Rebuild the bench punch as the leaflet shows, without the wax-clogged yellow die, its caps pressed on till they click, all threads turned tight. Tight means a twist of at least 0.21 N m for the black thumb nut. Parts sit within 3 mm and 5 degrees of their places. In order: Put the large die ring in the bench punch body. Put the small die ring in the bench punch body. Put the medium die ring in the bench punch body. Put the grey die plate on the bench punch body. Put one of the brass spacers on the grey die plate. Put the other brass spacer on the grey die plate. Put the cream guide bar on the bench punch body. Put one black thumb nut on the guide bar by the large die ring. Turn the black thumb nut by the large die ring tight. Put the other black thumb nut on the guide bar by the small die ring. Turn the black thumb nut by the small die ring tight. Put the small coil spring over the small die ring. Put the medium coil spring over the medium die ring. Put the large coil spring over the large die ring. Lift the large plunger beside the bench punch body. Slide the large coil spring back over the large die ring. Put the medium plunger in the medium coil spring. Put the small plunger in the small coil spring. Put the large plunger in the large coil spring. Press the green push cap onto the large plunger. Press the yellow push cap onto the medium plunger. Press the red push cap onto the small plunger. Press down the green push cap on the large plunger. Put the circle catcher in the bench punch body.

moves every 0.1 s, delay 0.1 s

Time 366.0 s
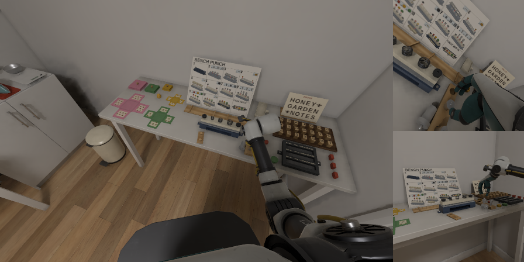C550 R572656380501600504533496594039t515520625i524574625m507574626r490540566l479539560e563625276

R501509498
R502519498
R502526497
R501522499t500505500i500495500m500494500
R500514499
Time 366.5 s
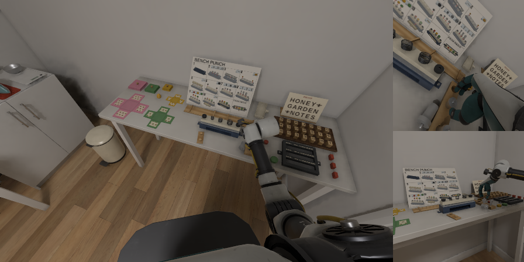C550 R572662379501600504533496594039t515520625i524574625m507574626r490540566l479539560e562626275

R499505499t500505500i500495500m500494500
Rt499505500i500495500m500494500
Rt499505500i500495500m500494500
Rt500505500i500495500m500494500
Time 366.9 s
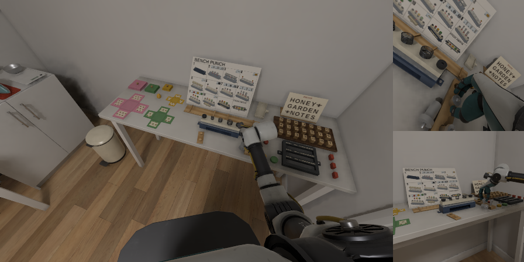C550 R573666379501600504533496594026t515526625i524568625m507566626r490540566l479539560e562626274

Rt500500499i500494500m500499499
Ri500494500
Rt500507498i499498499m500496498
Rt501515497i499497498m499492498r500500498l500500498
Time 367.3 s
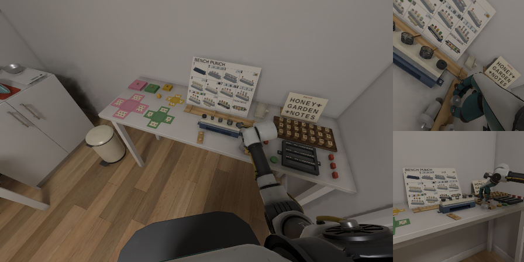C550 R573666379501600504533496594023t515526624i524562626m507564626r490540566l479539560e562626274

Rt502519496i498495498m499491498r500500497l501500497
Rt502517496i499494498
Rt501515496i499493498m500491497r500500497l501501497
Rm500491496r500500497
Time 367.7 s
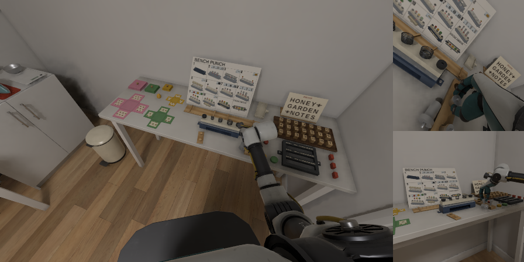C550 R573666379501600504533496594019t515529624i524563625m506563626r490540563l479539557e562626274

R499497500l500500498
R499490500r500500497l500500498
R499481500
R496467502r500501497l500501498
